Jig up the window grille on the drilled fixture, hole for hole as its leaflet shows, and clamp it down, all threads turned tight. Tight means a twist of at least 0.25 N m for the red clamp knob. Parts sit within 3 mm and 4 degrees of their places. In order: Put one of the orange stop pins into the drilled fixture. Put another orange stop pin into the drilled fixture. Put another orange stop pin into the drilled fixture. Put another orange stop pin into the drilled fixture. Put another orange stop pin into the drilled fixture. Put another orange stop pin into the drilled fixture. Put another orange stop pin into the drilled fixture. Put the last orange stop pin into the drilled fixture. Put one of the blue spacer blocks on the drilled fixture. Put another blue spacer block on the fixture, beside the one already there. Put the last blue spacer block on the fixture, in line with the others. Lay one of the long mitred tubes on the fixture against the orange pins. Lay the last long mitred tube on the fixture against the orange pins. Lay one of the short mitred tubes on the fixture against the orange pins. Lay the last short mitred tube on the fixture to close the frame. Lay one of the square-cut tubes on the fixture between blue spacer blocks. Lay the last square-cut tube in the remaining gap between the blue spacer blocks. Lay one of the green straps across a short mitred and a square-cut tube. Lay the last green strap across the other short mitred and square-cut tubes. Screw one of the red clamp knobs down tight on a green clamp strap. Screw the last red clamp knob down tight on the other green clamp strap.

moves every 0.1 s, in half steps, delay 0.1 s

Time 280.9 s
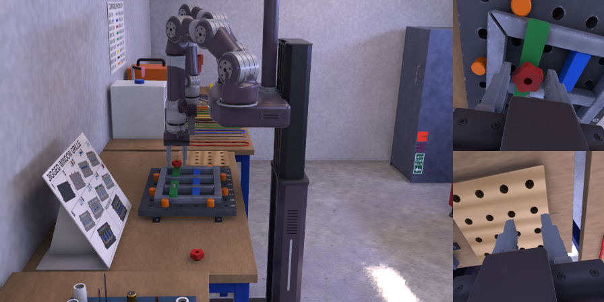C518 R466654790500600501496499600035e468527789 L458662701500600500598501518047e465536695

L503498500500394500500
L504500498500392500500
L502500497502394501500
L502498497502394501500
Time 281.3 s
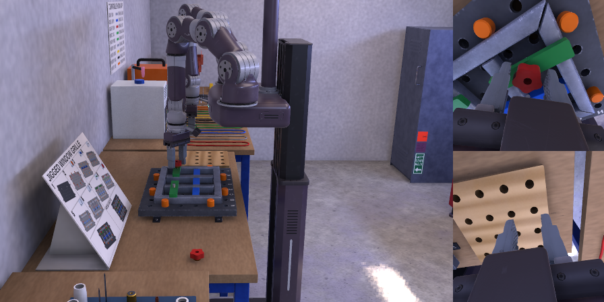C518 R466654790500600501496499600035e468527789 L458662701499600499555501584047e466536695

L502498497503394500500
L501498498503392500500
L501500498500392500500
L502500497500394500500
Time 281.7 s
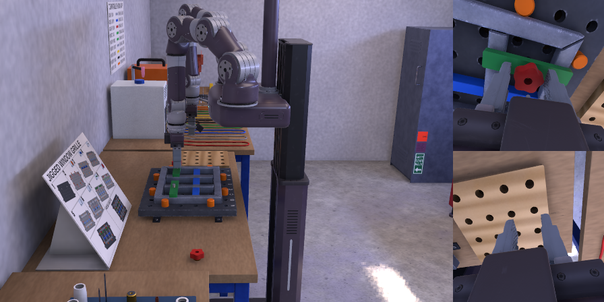C518 R466654790500600501496499600035e468527789 L458662701500600500468500595047e466536694

L502498497502394501500
Re500500503 L501498498502394501500e509502492
Re499500504 L501498498500392500500e512504491
Re499500504 L501498498500394500500e512502491
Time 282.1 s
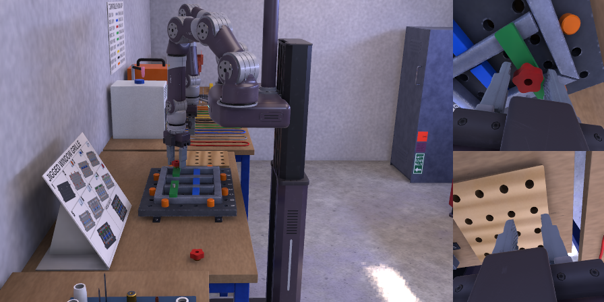C518 R466654790500600501496499600035e468527789 L458662701500600500414500551047e467536693

L501498498502394501500
L503498500500394500460
L501500498500420500460
L501502498499464502460
